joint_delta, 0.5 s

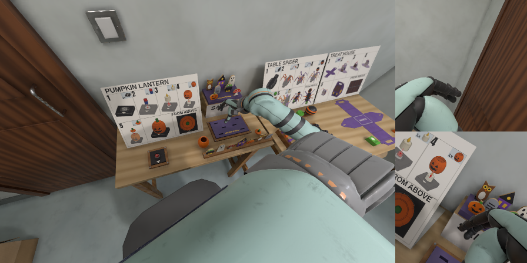R joints -17 54 12 133 66 -78 70, 348 -364 158, 10 27 -96, 96 -29 1, 64, tips 13 3 105, 17 82 106, 3 77 105. L joints 47 141 7 139 -119 95 -46, 331 320 616, 92 -8 -39, -9 -100 0, 81, tips 13 10 103, 18 -89 104, 3 -89 105. Torso joints 314. Base. Head -32 54. Camera 81 -39 630, 45 -31 -84, -53 -85 3

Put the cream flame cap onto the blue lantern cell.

R465574610344614556323491t500504499i500492499m500494500 L499501501499501500500500 B500500500 E501500
